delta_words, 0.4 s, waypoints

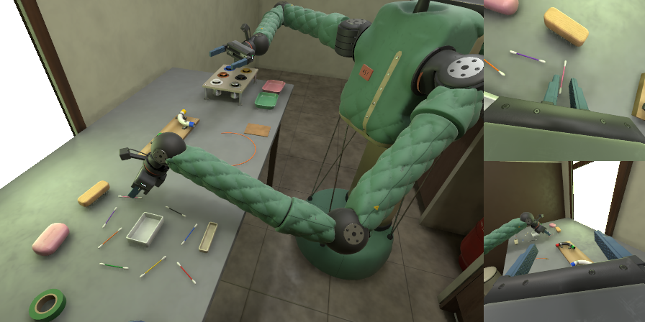R -64 358 1046, -69 7 -72, -72 -15 68, 110. L -306 588 569, -61 79 4, 7 0 100, 20. Camera 619, 2 63 77, 100 -2 0

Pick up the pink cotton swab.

R right 0 tipaway 0 L left 2 down 17 near 3
